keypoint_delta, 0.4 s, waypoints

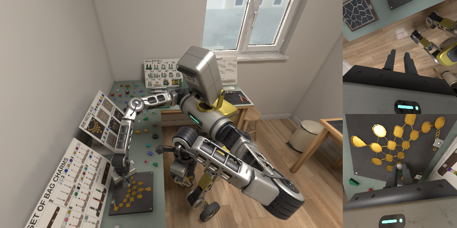R -245 829 430, 0 100 0, -82 0 -57, 14. L 37 560 318, 0 100 1, 48 -1 88, 24. Base. Camera 877, -1 63 78, 100 1 0

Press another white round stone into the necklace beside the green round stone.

R500513500489499492512499508 L500500500 B500500500
